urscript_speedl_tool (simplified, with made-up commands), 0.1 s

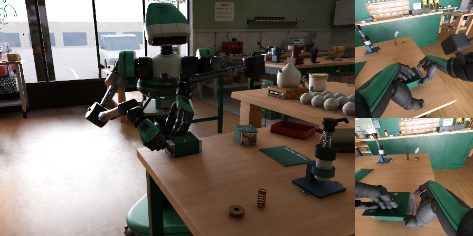R -37 384 966, 64 76 13, 20 0 -98, 42, tips 16 4 125, 16 77 125, 6 45 63, -11 43 56, -22 42 51. L -29 331 1046, -45 87 -21, -41 1 91, 71, tips 15 -4 124, 21 -89 125, 4 -90 126, -12 -90 121, -27 -89 109. Base. Camera 1269, -1 27 96, 100 2 0

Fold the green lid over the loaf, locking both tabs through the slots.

right: speedl(in_tool([0.000, 0.000, 0.000, 0.00, 0.00, 0.00]), a=5)
right: rq_move(184)
right: set_thumb([0.000, 0.000, 0.000])
right: set_index([0.000, 0.000, 0.000])
right: set_middle([0.000, 0.000, 0.000])
right: set_ring([0.000, 0.000, 0.000])
right: set_little([0.000, 0.000, 0.000])
left: speedl(in_tool([-0.013, -0.008, 0.023, 0.00, 0.00, 0.00]), a=5)
left: rq_move(67)
left: set_thumb([0.000, 0.000, 0.000])
left: set_index([0.000, 0.000, 0.000])
left: set_middle([0.000, 0.000, 0.000])
left: set_ring([0.000, 0.000, 0.000])
left: set_little([0.000, 0.000, 0.000])
set_base([0.000, 0.000, 0.00])
